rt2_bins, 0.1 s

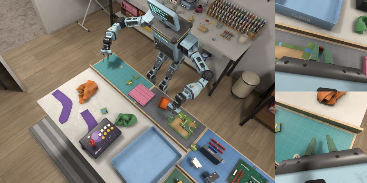R 610 -316 104, 51 41 -75, 63 -77 0, 33. L 597 556 110, 64 7 -77, 9 -100 -1, 15. Base. Camera 1370 892 1624, -41 -39 -83, -74 67 5

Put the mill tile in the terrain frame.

0 128 128 128 128 128 128 178 123 145 122 126 128 137 255 128 128 128
